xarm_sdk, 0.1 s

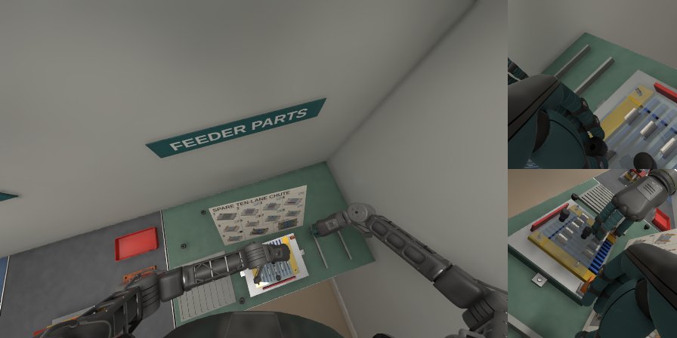R 248 -301 139, 0 -1 -100, -38 93 0, 28, tips 15 25 124, 24 68 125, 7 69 125, -10 40 66. L 146 -110 105, -1 1 -100, -6 100 1, 16, tips 15 -32 124, 24 -63 125, 6 -63 125, -10 -43 56. Base. Head 0 69. Camera 216 0 992, 36 0 -93, 0 -100 0
right.set_servo_cartesian([247.8, -301.4, 138.7, -179.7, -0.1, -157.9])
right.set_gripper_position(247)
right.move_thumb(14.9, 25.4, 124.4)
right.move_index(23.8, 67.9, 125.4)
right.move_middle(6.7, 68.6, 125.1)
right.move_ring(-10.2, 40.1, 65.8)
left.set_servo_cartesian([146.4, -109.5, 104.9, 179.7, -0.4, -176.5])
left.set_gripper_position(142)
left.move_thumb(15.1, -31.7, 123.8)
left.move_index(24.1, -62.6, 125.3)
left.move_middle(6.2, -62.7, 125.1)
left.move_ring(-10.1, -42.7, 55.8)
base.move(0.0, 0.0, 0.0)
head.move(0.0, 68.8)

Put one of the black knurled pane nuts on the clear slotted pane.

right.set_servo_cartesian([247.4, -301.6, 138.6, -179.7, -0.1, -157.9])
right.set_gripper_position(246)
right.move_thumb(14.8, 25.5, 124.4)
right.move_index(23.8, 68.4, 125.3)
right.move_middle(6.7, 68.5, 125.2)
right.move_ring(-10.2, 40.1, 65.9)
left.set_servo_cartesian([156.5, -148.5, 100.9, 179.7, 0.1, -167.5])
left.set_gripper_position(12)
left.move_thumb(16.8, -44.5, 119.8)
left.move_index(22.8, -55.6, 123.2)
left.move_middle(6.0, -57.0, 122.9)
left.move_ring(-10.1, -42.7, 55.7)
base.move(0.0, -0.1, 0.0)
head.move(0.1, 68.6)
